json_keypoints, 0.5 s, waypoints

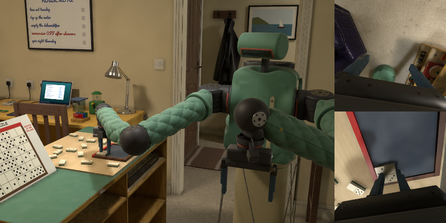R 232 -767 43, 0 0 -100, -4 100 0, 33. L 873 54 242, 0 0 -100, 0 -100 0, 110. Base. Camera 1747 164 652, -91 -35 -22, -36 93 1
{"right": {"points": [232.5, -767.3, 163.2, 233.4, -793.9, 43.2, 231.4, -741.1, 43.1]}, "left": {"points": [873.5, 53.5, 361.9, 873.3, -11.2, 241.7, 873.2, 118.8, 242.1]}, "base": [0.0, 0.0, 0.000]}

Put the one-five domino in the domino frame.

{"right": {"points": [245.5, -818.5, 188.1, 240.0, -861.1, 68.1, 250.2, -775.8, 68.1]}, "left": {"points": [873.6, 53.8, 361.7, 873.5, -11.0, 241.6, 873.4, 119.0, 241.8]}, "base": [0.0, 0.1, 0.000]}
